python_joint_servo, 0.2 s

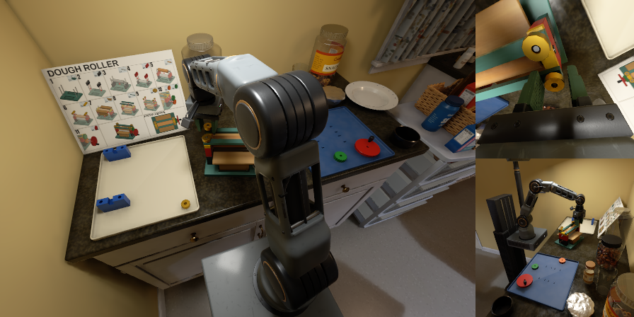R joints -9 20 91 0 68 -142, 523 74 145, 0 0 -100, 48 88 0, 37. Torso joints 520. Base. Camera 12 142 602, 59 -20 -78, -32 -95 0
arm.servo_j([-0.158, 0.357, 1.595, -0.002, 1.192, -2.486])
arm.gripper.move(0.037)
torso.move(0.520)
base.move(0.000, 0.000, 0.000)

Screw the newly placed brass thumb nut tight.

arm.servo_j([-0.159, 0.357, 1.595, -0.003, 1.191, -2.834])
arm.gripper.move(0.000)
